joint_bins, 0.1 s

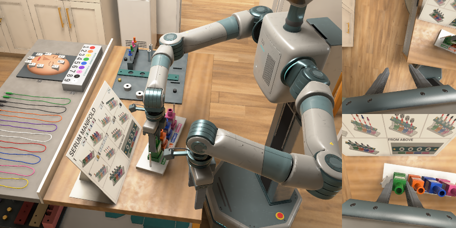R joints 83 -5 -88 69 -97 90 -77, 623 146 99, 0 0 -100, -49 -87 0, 40. L joints 104 70 -89 95 -84 104 -154, 554 520 277, 0 0 -100, 0 -100 0, 71. Torso joints 758. Base. Camera 754 1086 1181, -15 -71 -69, -98 19 2

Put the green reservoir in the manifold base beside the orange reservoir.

127 128 127 128 127 127 128 67 128 128 128 128 128 128 128 141 128 128 128 128
